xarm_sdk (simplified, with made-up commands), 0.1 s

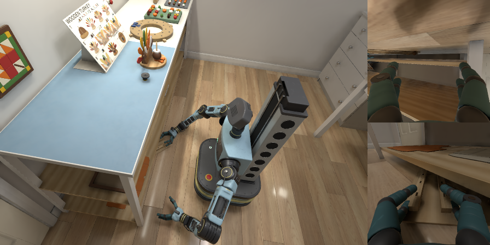R 522 -260 37, 64 73 -24, 75 -66 -1, 43, tips 19 -30 131, 19 30 131, -19 49 131, -19 -45 132. L 391 311 91, 86 -40 -31, 42 91 0, 112, tips 19 66 131, 19 -66 131, -19 -66 131, -19 66 131. Base. Camera 324 738 1468, 3 -66 -75, -99 -14 8
right.set_servo_cartesian([521.5, -259.9, 36.9, -178.7, -76.2, 47.4])
right.set_gripper_position(326)
right.move_thumb(18.5, -29.5, 130.9)
right.move_index(18.6, 29.6, 131.0)
right.move_middle(-18.6, 49.4, 130.9)
right.move_ring(-18.6, -44.6, 132.3)
left.set_servo_cartesian([391.5, 310.7, 91.3, -179.4, 71.9, 155.4])
left.set_gripper_position(850)
left.move_thumb(18.6, 66.1, 131.0)
left.move_index(18.6, -66.1, 131.0)
left.move_middle(-18.6, -66.1, 131.0)
left.move_ring(-18.6, 66.1, 131.0)
base.move(0.0, 0.0, 0.0)

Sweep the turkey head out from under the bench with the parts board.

right.set_servo_cartesian([520.1, -253.6, 37.8, -179.0, -76.4, 49.3])
right.set_gripper_position(332)
right.move_thumb(18.5, -30.0, 131.3)
right.move_index(18.6, 30.7, 131.0)
right.move_middle(-18.6, -8.7, 115.1)
right.move_ring(-18.6, 9.1, 115.3)
base.move(-0.2, 0.1, 0.0)
